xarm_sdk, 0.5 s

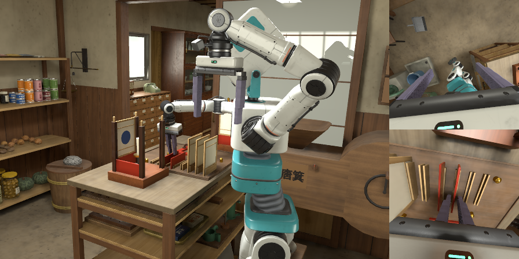R 470 -397 76, -8 -21 -98, 94 -34 0, 20. L 180 400 431, 0 0 -100, 87 -50 0, 128. Base. Camera 111 1350 604, 13 -97 -22, -99 -14 3
right.set_servo_cartesian([470.3, -397.1, 76.1, -179.7, 12.7, 70.2])
right.set_gripper_position(133)
left.set_servo_cartesian([179.7, 399.6, 430.9, 179.9, 0.2, 59.9])
left.set_gripper_position(850)
base.move(0.0, 0.0, 0.0)

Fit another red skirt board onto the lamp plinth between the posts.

right.set_servo_cartesian([470.5, -397.0, 66.7, -180.0, 12.6, 69.8])
right.set_gripper_position(0)
left.set_servo_cartesian([179.5, 399.6, 430.9, 179.9, 0.2, 59.9])
